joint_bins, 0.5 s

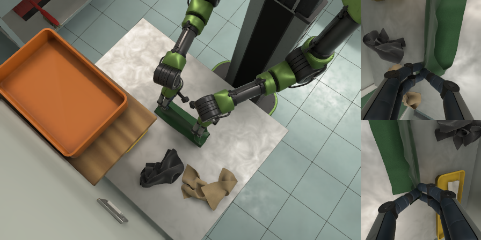R joints -16 -3 90 5 -102 16, 452 -122 918, 41 1 -91, 91 0 41, 0, tips 0 -10 144, 12 2 146, -12 1 146. L joints -26 0 86 7 -101 26, 448 54 917, 41 0 -91, -91 0 -41, 0, tips 0 6 146, 12 -5 147, -12 1 146. Torso joints 842. Base. Camera 729 210 2141, -21 -19 -96, -66 75 0

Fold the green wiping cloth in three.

129 130 132 127 126 127 0 128 128 128 128 128 128 128 128 128 128 130 133 126 125 129 0 128 128 128 128 128 128 128 128 128 128 128 128 128
